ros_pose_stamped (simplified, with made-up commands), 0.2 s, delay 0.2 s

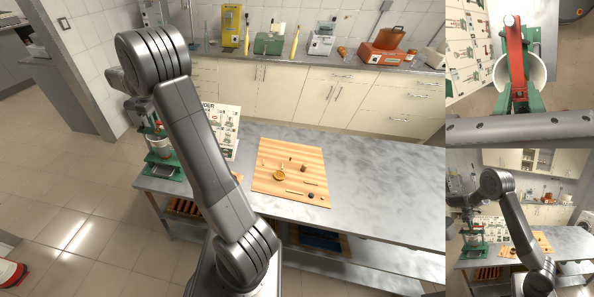R 457 450 282, 0 -1 -100, -100 -1 0, 22. Base. Head 13 45. Camera -89 22 762, 69 16 -71, 23 -97 0
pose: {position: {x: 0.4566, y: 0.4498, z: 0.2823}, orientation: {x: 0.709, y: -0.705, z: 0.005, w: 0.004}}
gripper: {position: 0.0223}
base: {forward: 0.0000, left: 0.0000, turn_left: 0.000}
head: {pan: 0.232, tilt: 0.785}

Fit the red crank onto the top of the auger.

pose: {position: {x: 0.4567, y: 0.4500, z: 0.2693}, orientation: {x: 0.709, y: -0.705, z: 0.005, w: 0.004}}
gripper: {position: 0.0000}
base: {forward: -0.0001, left: 0.0000, turn_left: 0.000}
